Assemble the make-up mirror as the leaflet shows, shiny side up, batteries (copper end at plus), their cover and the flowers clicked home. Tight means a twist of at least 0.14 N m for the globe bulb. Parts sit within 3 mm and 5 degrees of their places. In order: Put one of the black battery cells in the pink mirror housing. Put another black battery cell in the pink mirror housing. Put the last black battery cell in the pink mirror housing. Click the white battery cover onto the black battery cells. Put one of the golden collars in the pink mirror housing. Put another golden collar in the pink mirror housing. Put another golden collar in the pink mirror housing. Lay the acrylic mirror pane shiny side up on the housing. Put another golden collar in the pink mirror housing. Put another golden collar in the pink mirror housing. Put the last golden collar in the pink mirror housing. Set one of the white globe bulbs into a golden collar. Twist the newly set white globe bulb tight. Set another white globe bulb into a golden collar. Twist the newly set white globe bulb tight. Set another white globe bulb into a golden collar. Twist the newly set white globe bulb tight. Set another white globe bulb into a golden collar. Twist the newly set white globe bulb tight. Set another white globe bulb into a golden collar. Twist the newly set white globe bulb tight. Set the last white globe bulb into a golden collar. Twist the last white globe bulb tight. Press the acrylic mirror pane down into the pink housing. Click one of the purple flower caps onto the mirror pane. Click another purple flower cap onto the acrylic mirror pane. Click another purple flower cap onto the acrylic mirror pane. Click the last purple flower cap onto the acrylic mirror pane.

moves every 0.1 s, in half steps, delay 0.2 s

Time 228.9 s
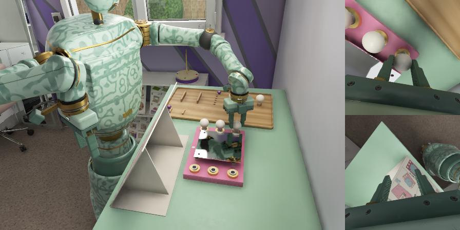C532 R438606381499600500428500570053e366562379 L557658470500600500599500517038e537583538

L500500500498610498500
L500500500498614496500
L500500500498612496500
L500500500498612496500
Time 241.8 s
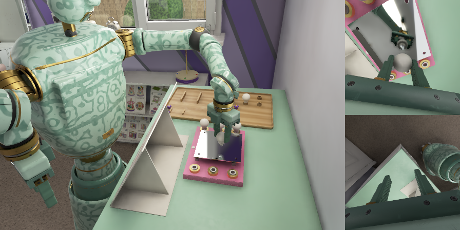C532 R424606344499600500428500569053e353562343 L533646434500600501564500423038e523573504

L413516452500470502500
L435526466500484500500e487514458
L461528479
L484518492
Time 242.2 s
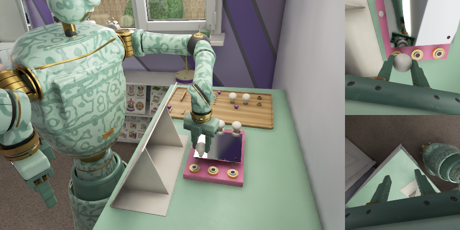C532 R424606344499600500428500569053e353562343 L514648423500600501585501447038e521576494

L496506498
hold
hold
L502514502
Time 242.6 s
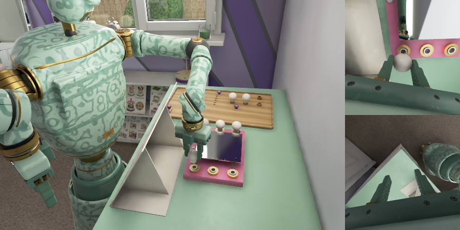C532 R424606344499600500428500569053e352561343 L508652420500600500586500449038e520578490

L506528502
L504532500
L500524500
L498512500
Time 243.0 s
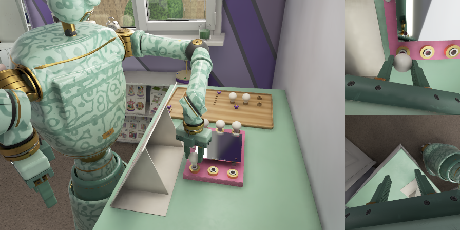C532 R424606344499600500428500569053e352561343 L509655420500600500586500449038e519580490

L500506500498504500500
L500502500500524500500
L500502500500550498500
L500502500498582498500
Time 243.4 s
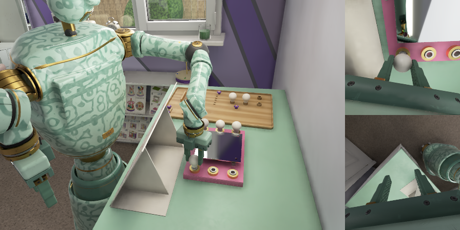C532 R424606345499600500428500569053e352561343 L509657420500600500585500447038e519582490

L500502500498604498500
L500502498498612498500
L500502498498616498500
L500502498496616496500
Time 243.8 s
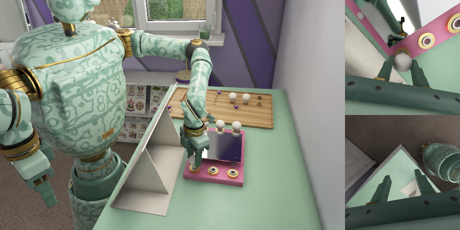C532 R424606344499600500428500569053e352561343 L509658420499600500548501412038e519579489

L500502498496616496500
L500502498496616498500
L500502498496616500500
L500502498496618500500
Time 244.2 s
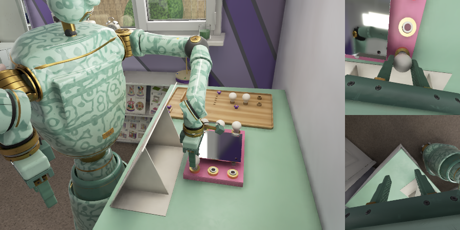C532 R424606344499600500428500569053e352561343 L509658420500600501467501406038e519576487

L498502498496616500500
L498502498496616500500
L498502498496616500500
L498502498496616500500
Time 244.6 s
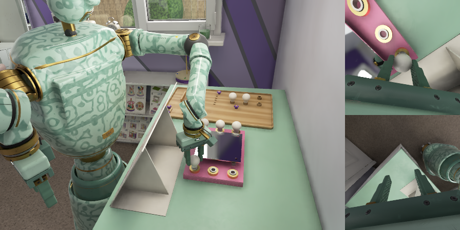C532 R424606345499600500428500569053e352561343 L509658420500600501404501470038e518573486

L498502498496612500500
L498502498498596500500
L498502498498572498500
L498502498498542498500
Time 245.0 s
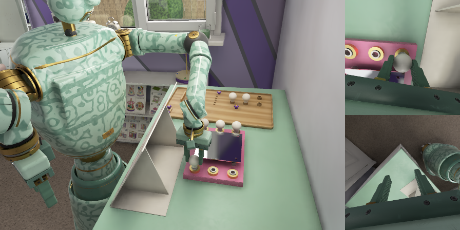C532 R424606345499600500428500569053e352561343 L509658420500600500413500549038e518571485

hold
hold
hold
L498500498498500500510
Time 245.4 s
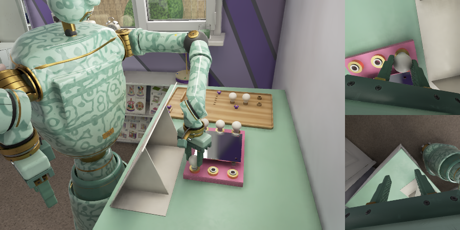C532 R424606345499600500428500569053e352561343 L509658421500600501428499569038e518570485

L498500498498496500500
L500498498500476498500
L500498500500450500500
L500498500500418500500e502502504
L500498502500398502500
